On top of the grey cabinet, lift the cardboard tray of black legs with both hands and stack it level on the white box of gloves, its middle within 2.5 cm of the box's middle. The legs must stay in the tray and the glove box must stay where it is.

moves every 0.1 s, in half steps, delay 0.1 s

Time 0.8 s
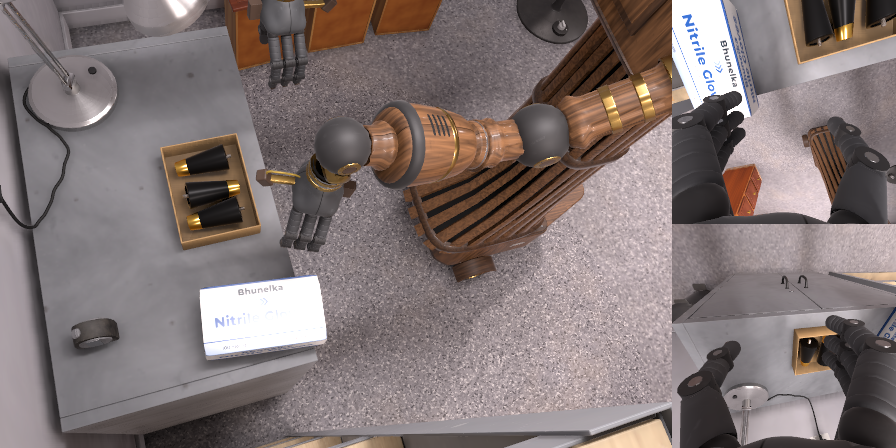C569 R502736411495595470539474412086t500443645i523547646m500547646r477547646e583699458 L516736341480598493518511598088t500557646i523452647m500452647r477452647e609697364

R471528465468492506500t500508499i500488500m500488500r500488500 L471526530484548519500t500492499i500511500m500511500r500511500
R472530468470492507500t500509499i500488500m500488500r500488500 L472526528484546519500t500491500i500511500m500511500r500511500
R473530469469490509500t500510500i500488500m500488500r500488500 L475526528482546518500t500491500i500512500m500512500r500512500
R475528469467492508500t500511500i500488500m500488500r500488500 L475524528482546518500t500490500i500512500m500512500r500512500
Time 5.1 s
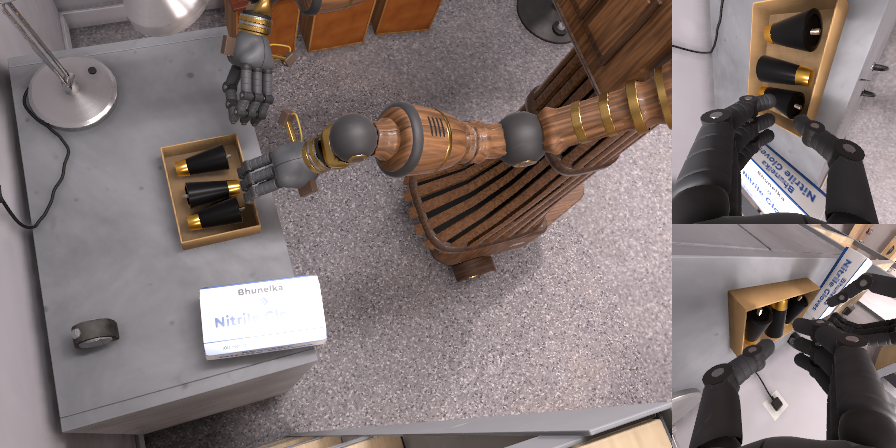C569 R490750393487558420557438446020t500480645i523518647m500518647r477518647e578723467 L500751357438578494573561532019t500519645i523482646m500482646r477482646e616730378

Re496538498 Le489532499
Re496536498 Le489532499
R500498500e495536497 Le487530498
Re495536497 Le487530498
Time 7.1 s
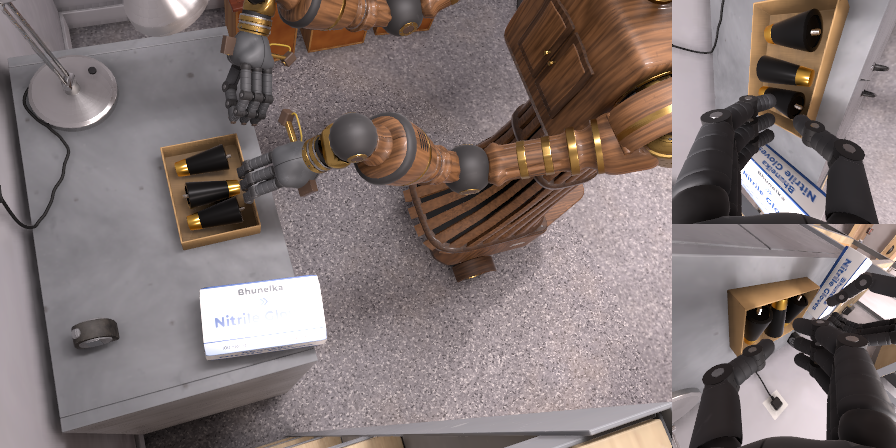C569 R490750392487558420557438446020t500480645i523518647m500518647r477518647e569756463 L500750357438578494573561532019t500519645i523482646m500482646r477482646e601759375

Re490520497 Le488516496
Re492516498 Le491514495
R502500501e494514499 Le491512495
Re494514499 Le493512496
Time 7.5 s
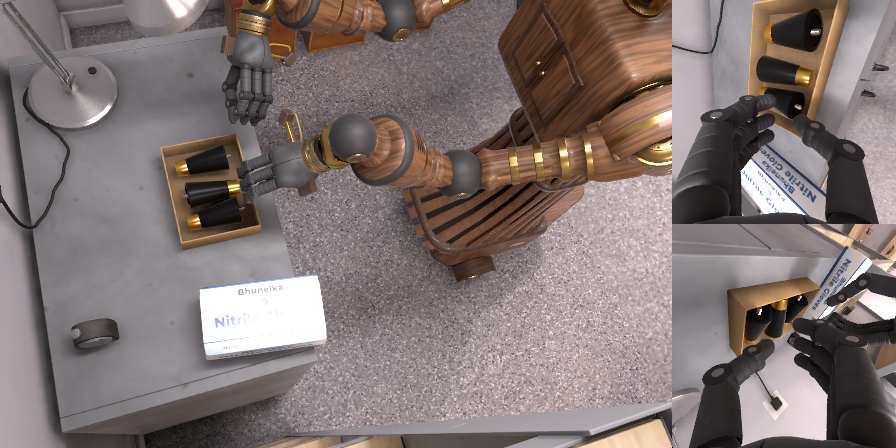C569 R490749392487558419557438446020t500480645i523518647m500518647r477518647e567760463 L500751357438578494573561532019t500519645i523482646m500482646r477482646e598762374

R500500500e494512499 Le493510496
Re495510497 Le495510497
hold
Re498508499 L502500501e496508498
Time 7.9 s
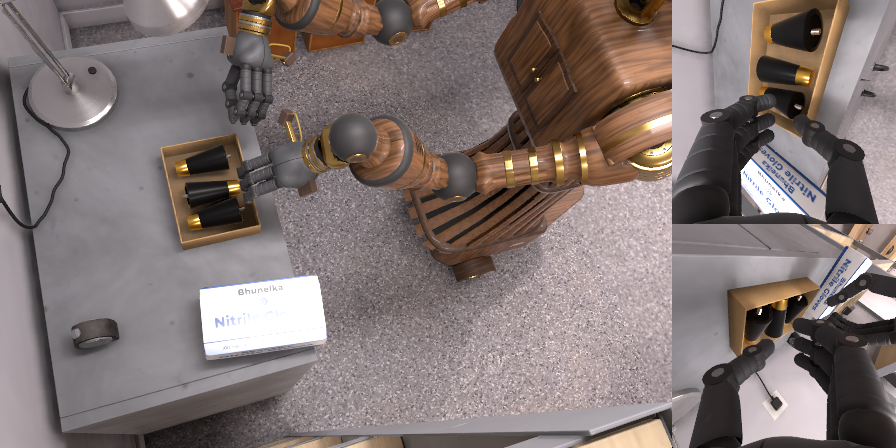C569 R490750392487558420557438446020t500480645i523518647m500518647r477518647e566762462 L500751356438578494573561532019t500519645i523482646m500482646r477482646e597764374

Le496508498
R500502500
Re498506499 Le498504499
hold
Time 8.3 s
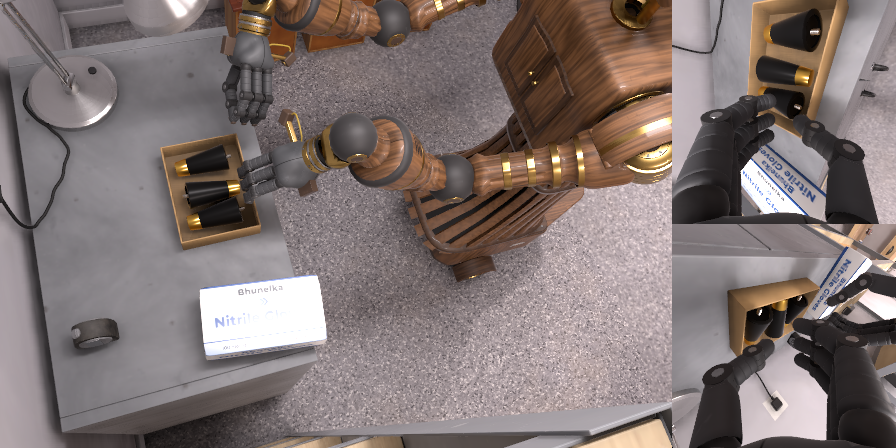C569 R490750392488558420557437446020t500480645i523518647m500518647r477518647e565763462 L500751357438578494573560532019t500519645i523482646m500482646r477482646e596765373

R502500501
hold
hold
hold
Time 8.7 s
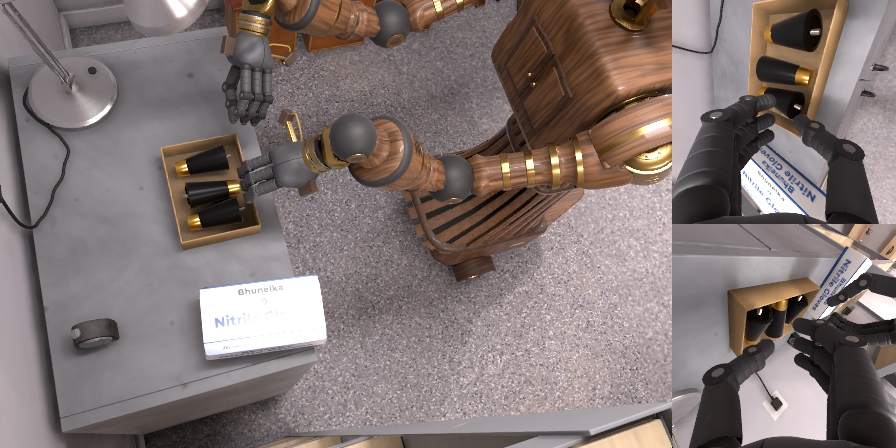C569 R490750392488558419557437446020t500480645i523518647m500518647r477518647e565763462 L500751357438578494573560532019t500519645i523482646m500482646r477482646e596765373

R482502495 L499504511
R462504492 L497508523
R446510491 L495518527
R438518489499500502500 L495530527
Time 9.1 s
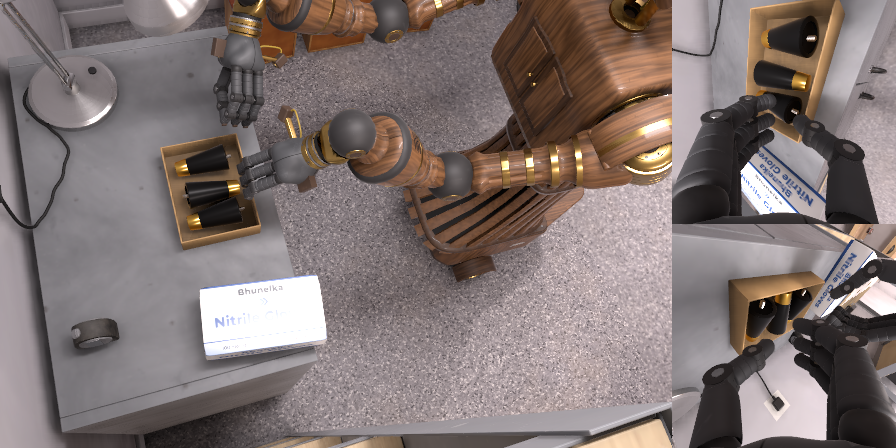C569 R483751391488558419557437446021t500480645i523518647m500518647r477518647e562756462 L499753360438578494573561532019t500519645i523482646m500482646r477482646e596766377

R442526486 L496536521
R454538485499502502500 L496538512
R462548487 L496540507499500502500
R475548492 L498536504
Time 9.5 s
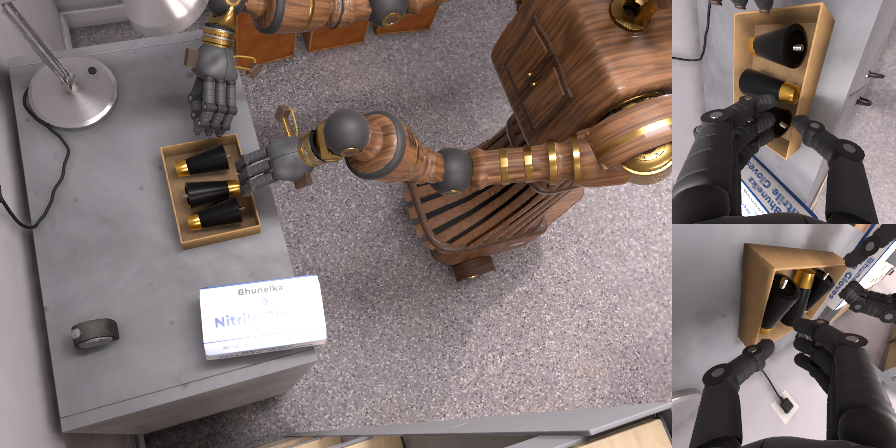C569 R472759388488557419557437447021t500480645i523518647m500518647r477518647e559743462 L498761364438578493573561532019t500519645i523482646m500482646r477482646e599771380

R488542496 L499528502
R497538496 L497526501
R501534494 L496530500
R501528494 L498528499
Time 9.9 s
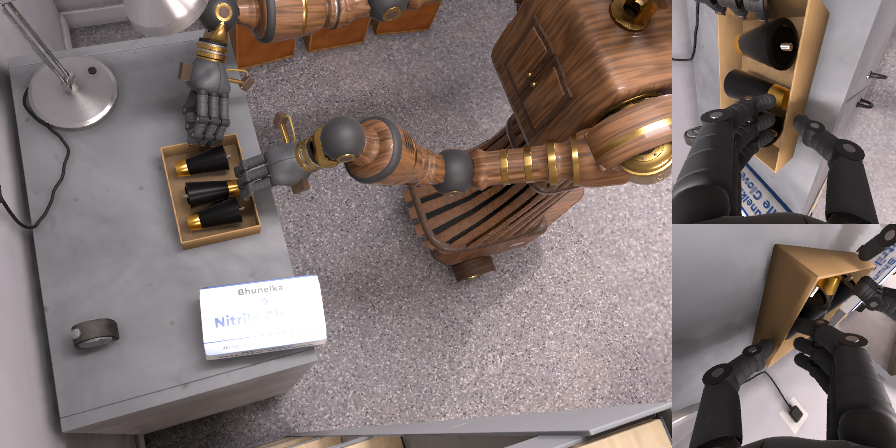C569 R470768387487557419557437447021t500480645i523518647m500518647r477518647e559742462 L498768364438578493573561532019t500519645i523482646m500482646r477482646e601774381

R502522496 L501520498
R500510500 L501512498
hold
hold
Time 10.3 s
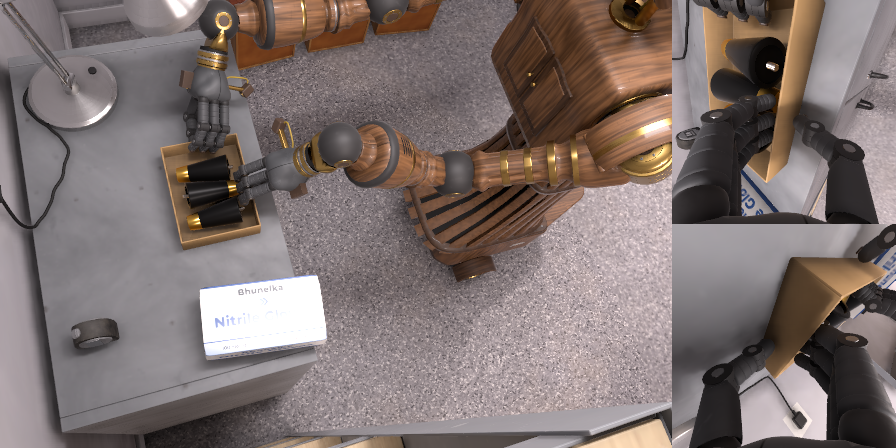C569 R470771387487557419557437447021t500480645i523518647m500518647r477518647e559742461 L497771363437578493573561532019t500519645i523482646m500482646r477482646e602776381

Rt500501500i500498500m500498500r500498500 L502498501t500498500i500501500m500501500r500501500
Rt500504500i500495500m500495500r500495500 Lt500495500i500505500m500505500r500505500
hold
Rt500504500i500495500m500495500r500495500 Lt500495500i500505500m500505500r500505500
Rt500504500i500495500m500495500r500495500 Lt500495500i500505500m500505500r500505500
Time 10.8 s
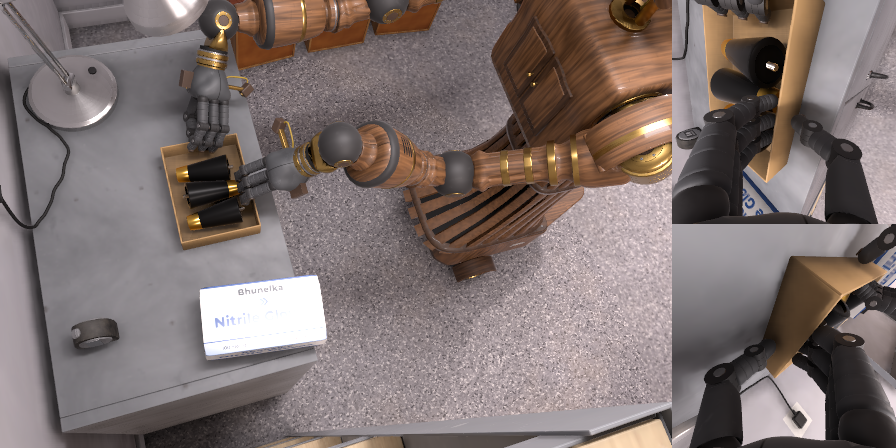C569 R470771387487557419557438447013t500483645i523514647m500514647r477514647e559743462 L498771364437578493572561532011t500515645i523486647m500487646r477487646e602776382

Rt500499500i500498500m500495500r500495500 Lt500495500i500505500m500505500r500505500
Rt500499500i500500499m500495500r500495500 Lt500499500i500505500m500505500r500505500
Rm500495500r500495500 Lt500501500i500505500m500505500r500505500
Rm500494500r500495500 Li500506500m500501500r500501500
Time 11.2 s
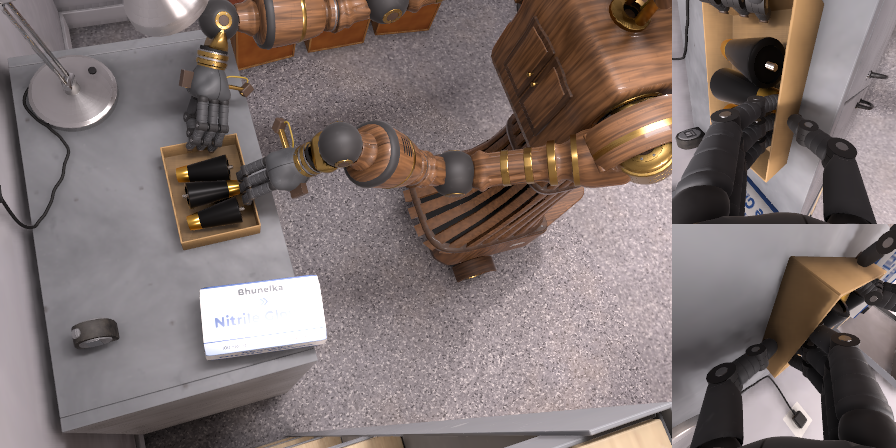C569 R470771387487557419557438446008t500483645i523513646m500508647r477508647e559743461 L498771364437578493572561532005t500514645i523491647m500492647r477492647e602776382

Rt500507497i500496499m500497498r500497498 Lt500492497i500503499m500503499r500503499
R502500501t500516493i500491497m500494496r500493496 Lt500483493i500506497m500507497r500507497
Rt500523489i500487496m500490494r500490494 Lt500475487i500510494m500511494r500511494
Ri500489496m500489495r500489495 Li500511494m500512494r500512494
Lt500478488i500512494m500513494r500513494
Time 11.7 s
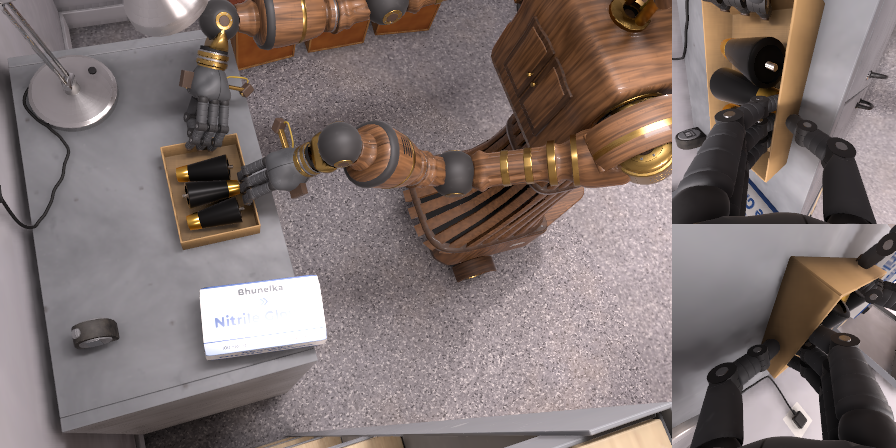C569 R470771387487558419557438446002t500487643i523510645m500507646r477507646e559743461 L498771364438578493573561532000t500510644i523493646m500492646r477492646e602776382

Rm500488495r500489495
hold
hold
R504490497 L502490496500502500500
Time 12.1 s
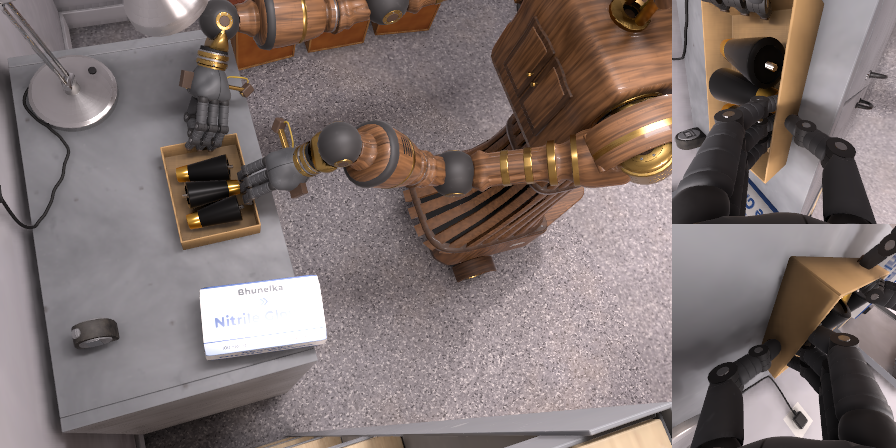C569 R470771387486558420557438446002t500488643i523510645m500507646r477507646e559743461 L498771364438578493573561532000t500510644i523493646m500493646r477493646e602776382

R508482493 L505480491
R514468489496500500500 L510470485499502502500
R520458483 L515460479
R524448474496500500500 L522452471501504503500
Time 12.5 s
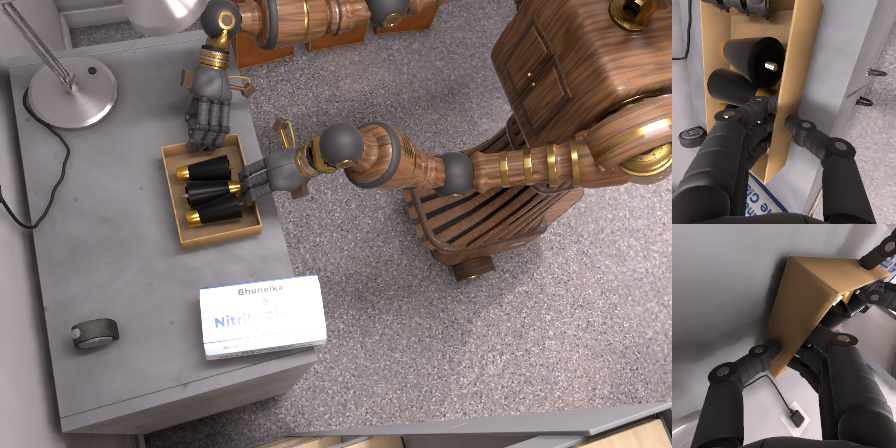C569 R472765384486557419556438446001t500488643i523509645m500507646r477506646e560747460 L499765361438578494573561530000t500510644i523493646m500493646r477493646e601774379

R529446465494498499500 L524450461
R533452458 L527456451502502501500
R532456451496498500500 L529460447502502501500
R533462447t500518492i500490496m500488494r500489494 L530466446
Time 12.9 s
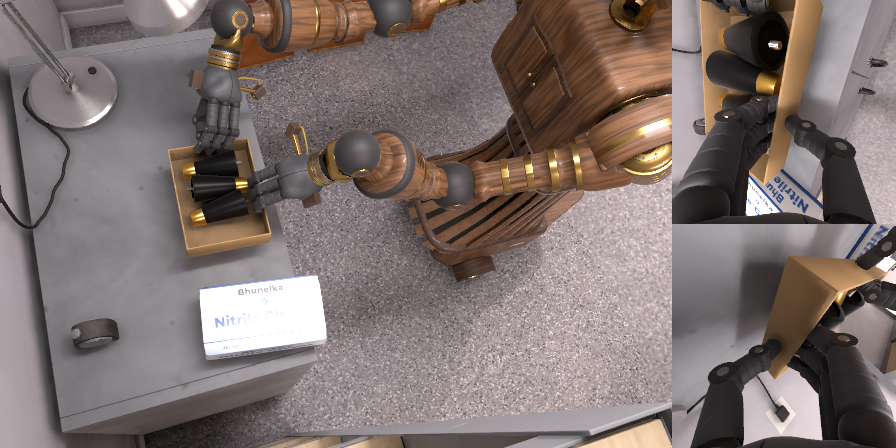C569 R478756375485556418556437446001t500488643i523509645m500507646r477506646e563748454 L505756351437578496574561529000t500510644i523493646m500493646r477493646e600772369

R534470446 L531474444
R534476443 L530478441
R534480441496498498500 L531484439
R534484441 L532488438
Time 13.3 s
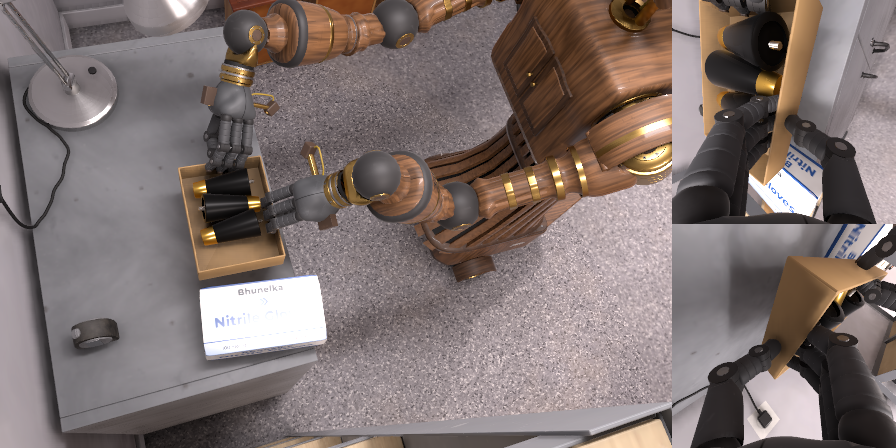C569 R485751363485556418556437446001t500488643i523509645m500507646r477507646e566746447 L511751339437578496574561529000t500510644i523493646m500493646r477493646e601771357

R534488439 L530492437
R534490439498498499500 L530496437t500480490i500512494
R534494439 L532498438
R534498439 L530500437
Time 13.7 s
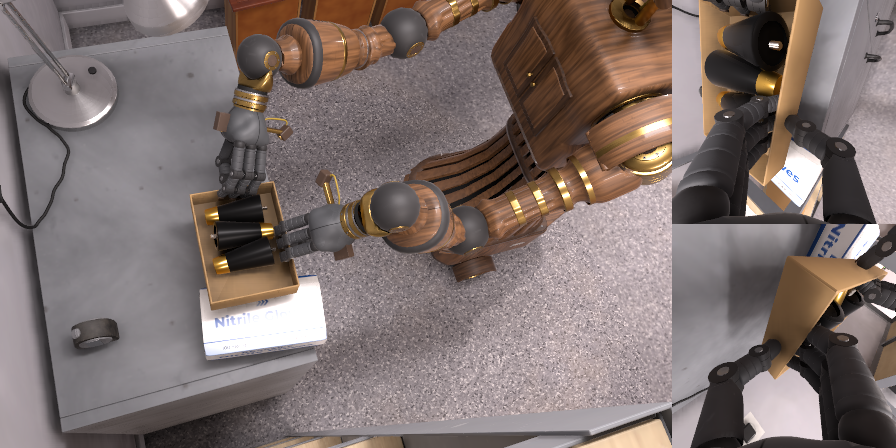C569 R491750351484556419556437446001t500488643i523509645m500507646r477507646e570743440 L517750327437578496574561529000t500510644i523493646m500493646r477493646e606771344

R533500440 L529502438
R528502449 L525506446
R523500460 L520504456499502502500
R516500472 L515504471
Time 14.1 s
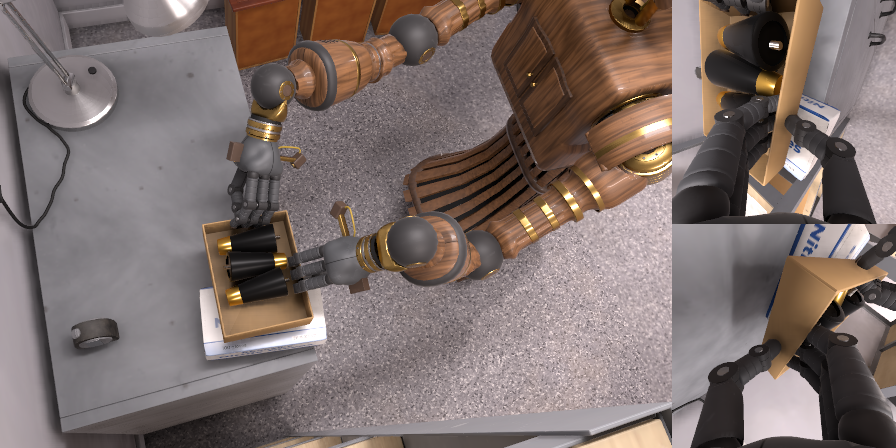C569 R496751338484556419556437446001t500488643i523509645m500507646r477506646e573739435 L523751314437578496574561529000t500510644i523493646m500493646r477493646e612771333

R511498483 L509502482
L505502491
L501500498
Rt500517492m500487493
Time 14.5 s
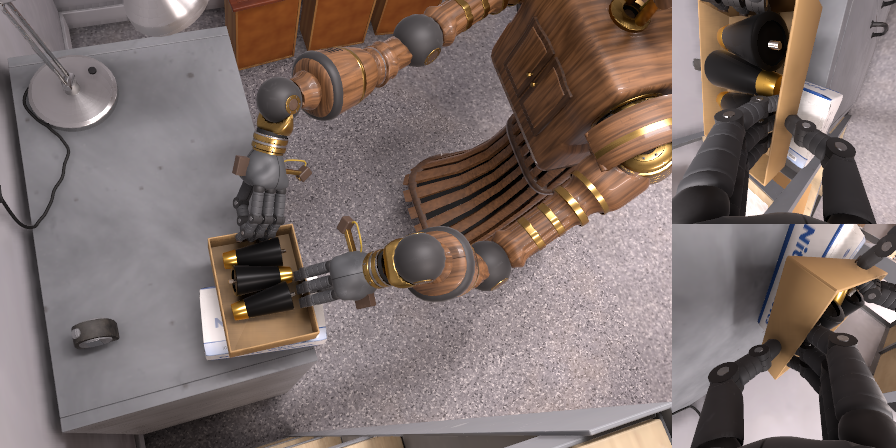C569 R498751335484556419556437446001t500488643i523509646m500507646r477507646e574737434 L525751311437578496574561528000t500510644i523493646m500493646r477493646e614771331

hold
R503498504 L500500500502500501500
R502506501500498496500 L500508500506500496500
R502514501502498492500 L500514500509500491500
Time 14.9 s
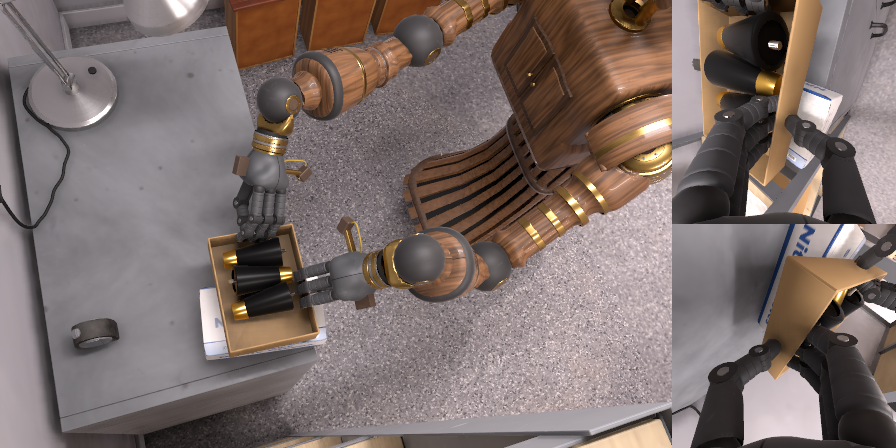C569 R498752335485557419555437445001t500488643i523509645m500507646r477507646e574736434 L525752311438579498575560529000t500510644i523493646m500493646r477493646e614771331

R501512503501498494500 L498514499509500491500
R502508505500498496500t500513495i500492497m500490495r500491496 L499510502507500495500
Rt500504499i500497499m500497499r500497499
R503498504t500499500i500501500m500501500r500501500 L502500501503500499500
